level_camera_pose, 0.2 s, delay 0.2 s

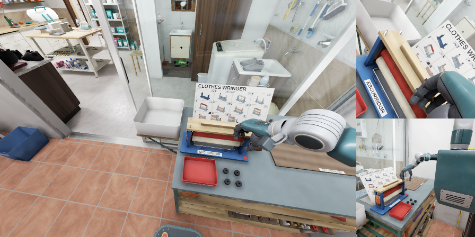R 244 405 265, -1 100 2, -36 -2 93, 40, tips 15 19 124, 21 73 125, 4 75 125, -12 73 122, -27 75 109. Base. Camera 634, 0 72 70, 100 0 0
R561601316499600502464498593040t500500500i500500500m500500500r500500500l500500500 B500500500

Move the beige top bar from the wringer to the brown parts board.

R552597339499600503501497600037t500502500i500498500m499499500r500499500l500499500
